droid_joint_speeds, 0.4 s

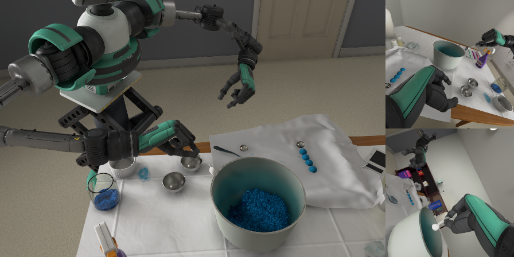R joints 110 94 -103 114 -14 20 70, 555 -296 253, 74 24 -63, 27 75 60, 0, tips 16 40 124, 17 50 125, 6 45 63, -10 43 56, -22 42 51. L joints 79 48 -71 96 119 -48 14, 510 12 186, -46 -64 -61, -82 58 1, 22, tips 15 -21 124, 15 -73 126, 7 -43 74, -10 -40 66, -22 -39 60. Torso joints 188. Camera 805 -730 763, -38 65 -66, 89 46 -5

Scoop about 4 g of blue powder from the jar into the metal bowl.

[-0.27, 0.42, 0.42, 0.18, -0.76, 0.16, 1.90, 1.00, 0.000, 0.000, 0.000, 0.000, 0.000, 0.000, 0.000, 0.000, 0.000, 0.000, 0.000, 0.000, 0.000, 0.000, 0.000, 0.00, 0.00, 0.00, 0.00, 0.00, 0.00, 0.00, 0.77, 0.000, 0.000, 0.000, 0.000, 0.000, 0.000, 0.000, 0.000, 0.000, 0.000, 0.000, 0.000, 0.000, 0.000, 0.000, 0.000]
